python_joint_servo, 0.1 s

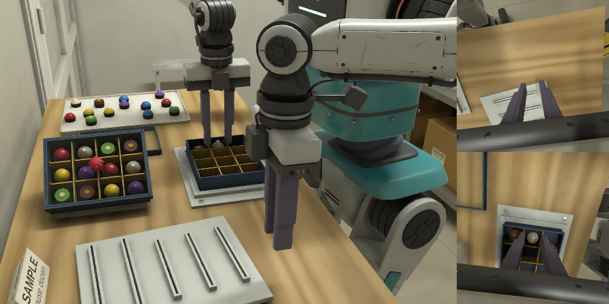R joints 100 25 -104 122 93 -77 15, 323 -59 48, 0 0 -100, -99 15 0, 34. L joints 113 72 -113 118 -85 86 -145, 385 339 87, 0 0 -100, 16 99 0, 28. Torso joints 363. Base. Camera 647 807 475, -33 -83 -45, -93 37 0
right.servo_j([1.740, 0.429, -1.807, 2.134, 1.618, -1.351, 0.263])
right.gripper.move(0.034)
left.servo_j([1.976, 1.265, -1.975, 2.058, -1.476, 1.501, -2.532])
left.gripper.move(0.028)
torso.move(0.363)
base.move(0.000, 0.000, 0.000)

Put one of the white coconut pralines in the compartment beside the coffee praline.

right.gripper.move(0.039)
